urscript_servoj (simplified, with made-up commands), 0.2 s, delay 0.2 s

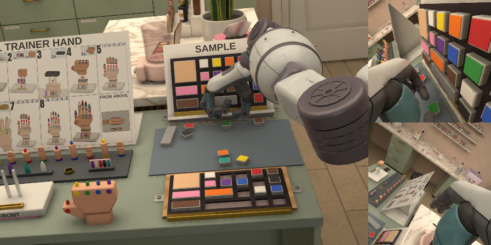R joints 119 54 -54 113 -103 106 -129, 647 -251 466, 0 0 -100, 100 0 0, 119, tips 21 -14 152, 30 130 154, 6 130 155. L joints 93 24 -88 114 33 -85 81, 637 -108 -8, 0 0 -100, -99 16 0, 13, tips 24 -35 133, 26 -82 135, 9 -54 92. Torso joints 471. Camera 718 1156 628, 2 -89 -45, -100 2 -10
right: servoj([2.0783, 0.9475, -0.9356, 1.9774, -1.8002, 1.8426, -2.2447])
right: rq_move(0)
right: set_thumb([0.021, -0.014, 0.152])
right: set_index([0.030, 0.130, 0.154])
right: set_middle([0.006, 0.130, 0.155])
left: servoj([1.6176, 0.4217, -1.5318, 1.9846, 0.5778, -1.4822, 1.4105])
left: rq_move(227)
left: set_thumb([0.024, -0.035, 0.133])
left: set_index([0.026, -0.082, 0.135])
left: set_middle([0.009, -0.054, 0.092])
set_torso([0.471])

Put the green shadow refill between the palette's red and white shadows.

right: servoj([2.0772, 0.9487, -0.9351, 1.9777, -1.7999, 1.8411, -2.2449])
left: servoj([1.6136, 0.4095, -1.5320, 1.9788, 0.5729, -1.5016, 1.4264])
